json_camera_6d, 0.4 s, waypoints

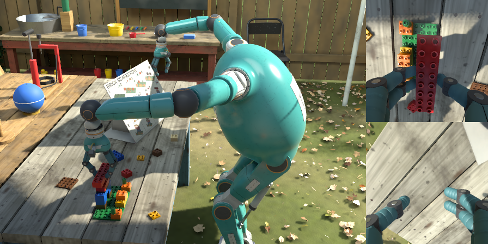R -124 -289 2323, -1 90 43, -76 27 -59, 54, tips 0 -36 146, 12 35 147, -12 35 146. L -282 175 1399, 5 90 43, -100 1 9, 25, tips 0 21 145, 12 -21 146, -12 -22 146. Base. Camera 887, 0 -90 -43
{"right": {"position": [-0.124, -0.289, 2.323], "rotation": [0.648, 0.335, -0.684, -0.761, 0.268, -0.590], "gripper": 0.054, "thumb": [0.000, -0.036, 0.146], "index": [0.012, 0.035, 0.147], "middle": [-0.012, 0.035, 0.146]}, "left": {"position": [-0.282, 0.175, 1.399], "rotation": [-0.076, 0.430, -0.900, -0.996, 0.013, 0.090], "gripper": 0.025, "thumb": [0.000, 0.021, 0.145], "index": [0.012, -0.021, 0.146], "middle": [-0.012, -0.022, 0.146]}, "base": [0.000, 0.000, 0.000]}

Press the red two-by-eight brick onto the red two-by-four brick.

{"right": {"position": [-0.124, -0.289, 2.323], "rotation": [0.648, 0.335, -0.684, -0.761, 0.268, -0.591], "gripper": 0.053, "thumb": [0.000, -0.036, 0.146], "index": [0.012, 0.035, 0.147], "middle": [-0.012, 0.035, 0.146]}, "left": {"position": [-0.283, 0.186, 1.405], "rotation": [-0.076, 0.437, -0.896, -0.996, 0.011, 0.090], "gripper": 0.011, "thumb": [0.000, -0.005, 0.132], "index": [0.012, 0.000, 0.138], "middle": [-0.012, -0.001, 0.139]}, "base": [0.000, 0.000, 0.000]}
